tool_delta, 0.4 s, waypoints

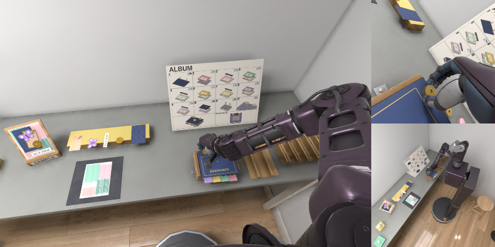R 74 645 333, 0 100 0, -52 0 86, 17, tips 11 23 104, 20 52 105, 5 54 105, -8 34 49, -18 34 44. Base. Camera 1575, 0 81 59, 100 0 0

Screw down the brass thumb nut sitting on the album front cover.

R498499499500499572486t500500500i500500500m500500499r500500500l500500501 B500500500
